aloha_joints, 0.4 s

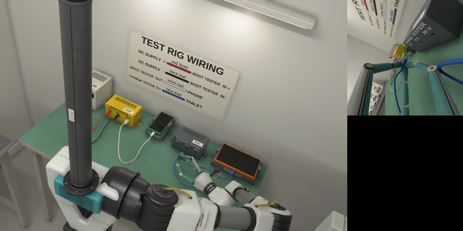R joints 67 63 -109 89 -144 -41 32, 549 -143 65, 52 85 -10, -10 -6 -99, 2, tips 0 -14 198, 5 1 200, -2 2 199. Torso joints 389. Base. Camera -427 -312 1233, 71 18 -68, 38 -91 16
[1.174, 1.098, -1.908, 1.556, -2.506, -0.717, 0.565, 0.01, 0.000, -0.014, 0.198, 0.005, 0.001, 0.200, -0.002, 0.002, 0.199, 0.389, 0.000, 0.000, 0.000]

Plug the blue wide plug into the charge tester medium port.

[1.159, 0.996, -1.902, 1.386, -2.525, -0.776, 0.628, 0.19, 0.000, 0.005, 0.191, -0.027, -0.016, 0.182, 0.027, -0.015, 0.183, 0.389, 0.000, 0.000, 0.000]
